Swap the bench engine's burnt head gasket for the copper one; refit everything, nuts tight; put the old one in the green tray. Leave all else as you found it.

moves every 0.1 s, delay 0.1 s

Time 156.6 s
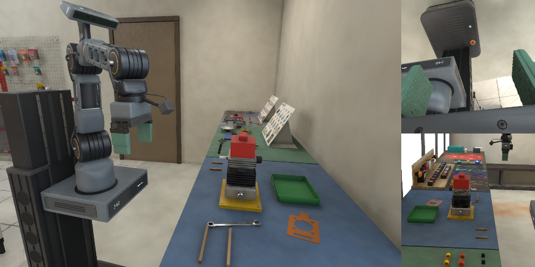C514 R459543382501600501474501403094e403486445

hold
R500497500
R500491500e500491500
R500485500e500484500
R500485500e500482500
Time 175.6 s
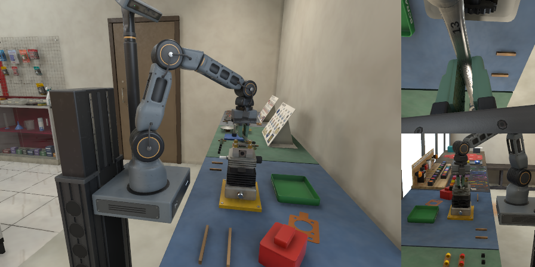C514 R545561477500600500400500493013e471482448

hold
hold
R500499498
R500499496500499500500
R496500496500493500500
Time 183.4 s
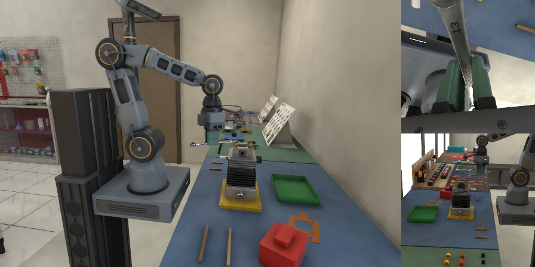C514 R510556441500600499515499401013e429482441

R502500555501537499500
R503500554501538500500
R502502551501536500500
R501510533501523500500
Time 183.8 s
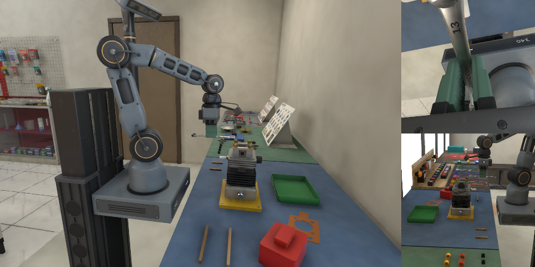C514 R511556461500600499468499405013e436481435

R501517512
R500513501
hold
hold
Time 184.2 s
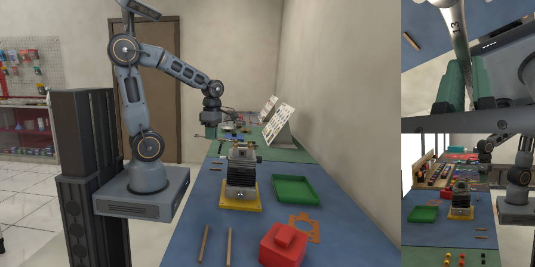C514 R511561466499600500456500410013e439480435

R500500500
hold
R503500499
R505500498
R505500497500498499500
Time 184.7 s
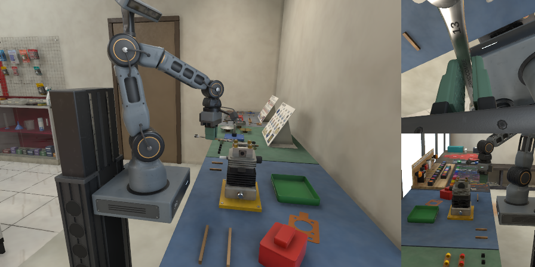C514 R512561466499600500456500410013e439480436

R504500497500497499500
R505500500500501500500
R505500503500505500500
R504500502
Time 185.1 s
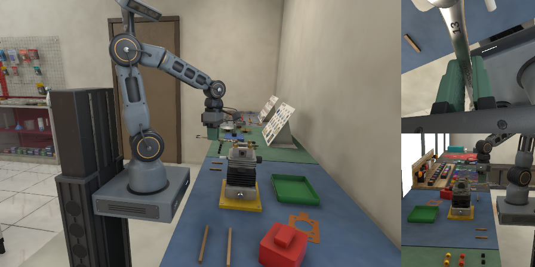C514 R514561466500600500455500411013e441480437

R503499498500499500500
hold
R501500499500499500500
hold
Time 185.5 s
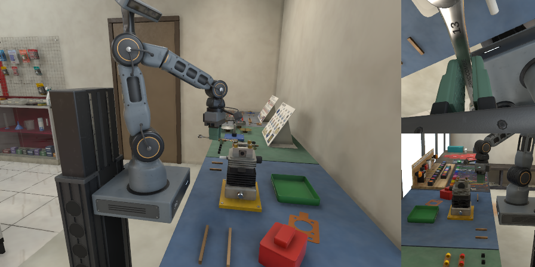C514 R515561466500600500456500410013e441480437

hold
R502500499
R503500499500499500500
R501499495500493500500
R498499490500487500500
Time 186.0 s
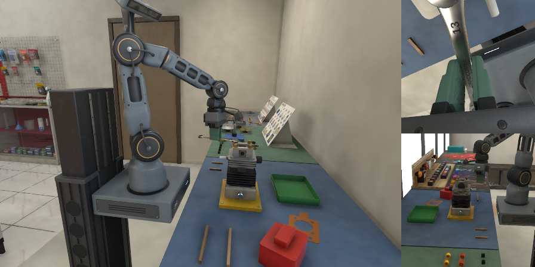C514 R516561465500600500457500410013e442480437

R498500488500483500500
R499500487500483500500
R500500487500483500500
R501500487499483500500
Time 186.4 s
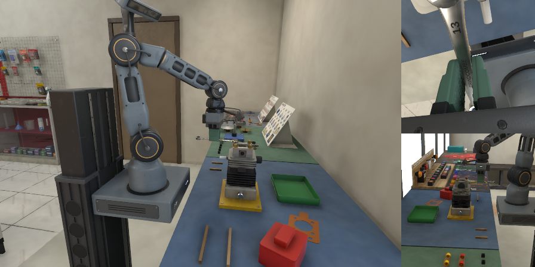C514 R514561460500600500483500402013e439480437

R501500487499483500500
R502500487500483500500
R503500487500483500500
R504500487499483500500
